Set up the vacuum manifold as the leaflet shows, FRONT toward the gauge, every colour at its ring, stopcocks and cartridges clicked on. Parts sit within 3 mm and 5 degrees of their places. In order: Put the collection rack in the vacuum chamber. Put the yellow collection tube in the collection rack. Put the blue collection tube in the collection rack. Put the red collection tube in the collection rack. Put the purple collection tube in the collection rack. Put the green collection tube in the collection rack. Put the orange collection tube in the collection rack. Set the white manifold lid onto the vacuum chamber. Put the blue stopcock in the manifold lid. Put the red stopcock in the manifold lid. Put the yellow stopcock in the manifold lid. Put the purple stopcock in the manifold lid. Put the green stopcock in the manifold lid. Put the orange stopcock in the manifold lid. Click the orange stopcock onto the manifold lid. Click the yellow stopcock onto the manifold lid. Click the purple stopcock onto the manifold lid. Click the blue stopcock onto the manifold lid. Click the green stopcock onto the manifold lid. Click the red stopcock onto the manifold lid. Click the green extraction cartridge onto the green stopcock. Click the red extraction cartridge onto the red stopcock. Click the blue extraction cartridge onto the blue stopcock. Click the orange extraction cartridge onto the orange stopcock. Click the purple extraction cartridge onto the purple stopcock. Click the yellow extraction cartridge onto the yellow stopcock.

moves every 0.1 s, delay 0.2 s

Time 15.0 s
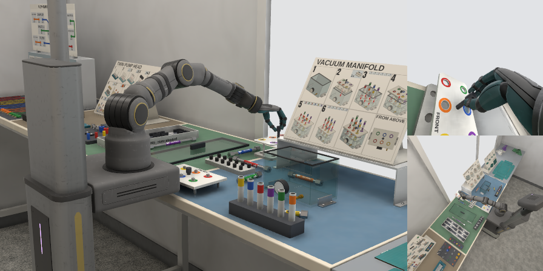C513 R569613754537593505592463512009t513528604i518550605m503550606e478556691

R501487499m500494497
R500483499t501512496
R500484499t501514495i500492497
R500489499t501516494i500492497m500494497
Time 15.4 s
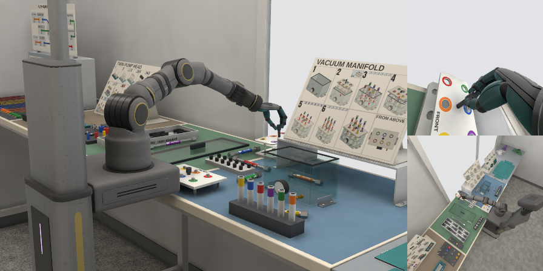C513 R570611754537593505592463512009t513527604i517549605m503549605e478554690

Rt501517494i500491497
Ri499491497
hold
hold
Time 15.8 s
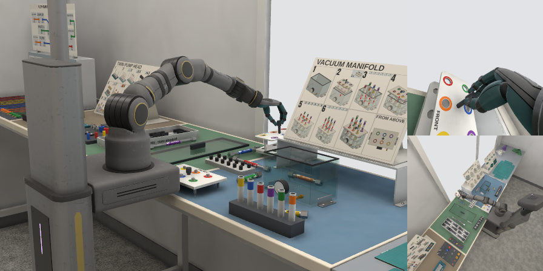C513 R570608754537593505592463512009t513528604i518549605m503549605e478553690

R500488499
R500476499
R499457497500499500500
R499442495500498500500
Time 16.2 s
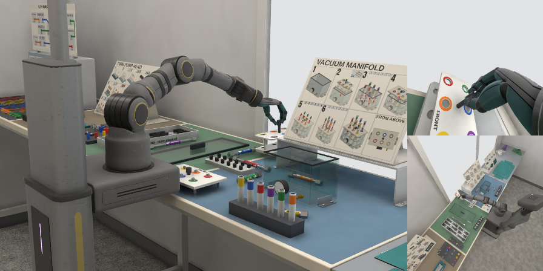C513 R570605754537593504592463512009t513528604i518549605m503549605e478552689

R497430489500496500500
R496424484500494500500
R494425476500491500500e494454465
R492430470500489501500
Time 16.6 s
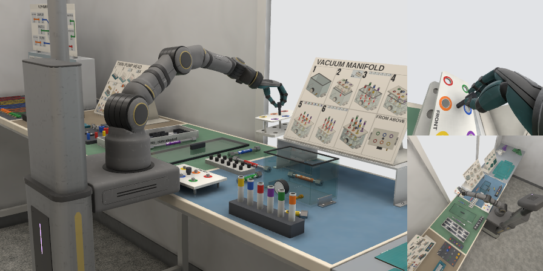C513 R569584751537593506591463515009t513528604i518549605m503549605e476541684

R490438462500486501500
R487445456499484501500
R486456450499482501500
R484465446499480501500
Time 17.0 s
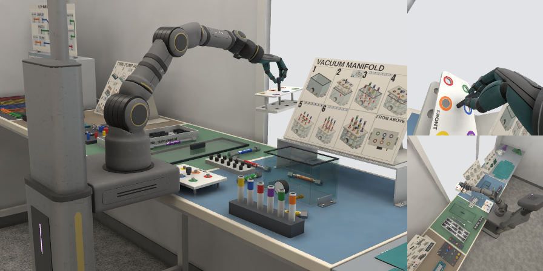C513 R565562740535593511588463529009t513528604i518549605m503549605e472525668

R484475441499478501500
R483482438499477501500t500517494
R483488437499476501500
R483491438499476501500
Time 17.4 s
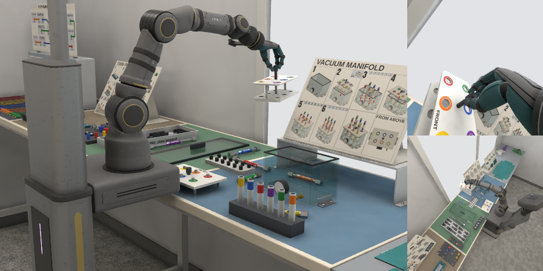C513 R559552721530594518579465551009t513528604i518549605m503549605e464515649

R483493437499475501500
R482492434500474501500
R481491430501472501500
R481490428501471500500
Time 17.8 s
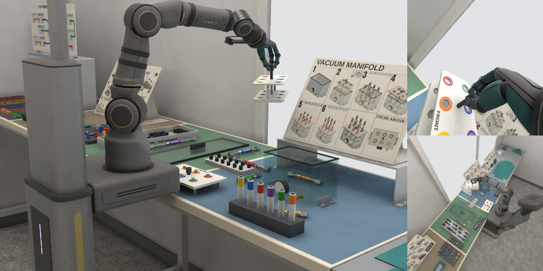C513 R552550699523595523562467572009t513528604i518549605m503549605e454511641

R481491426500471500500
R481491425499471501500
R480493426499471501500
R481497427499472501500
